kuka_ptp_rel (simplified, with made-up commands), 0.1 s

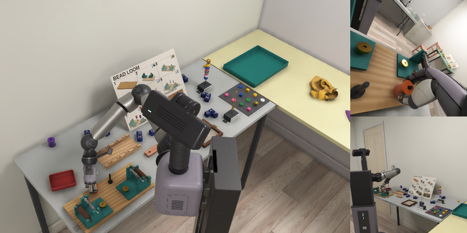R joints 117 62 41 114 -47 -44 -75, 389 -135 851, 0 0 -100, -11 99 0, 23, tips 13 21 104, 20 56 106, 5 56 105, -8 36 47. Torso joints 741. Base. Camera 105 845 2210, -2 -73 -68, -100 -3 7

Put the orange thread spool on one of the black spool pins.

GRIP(7.8)
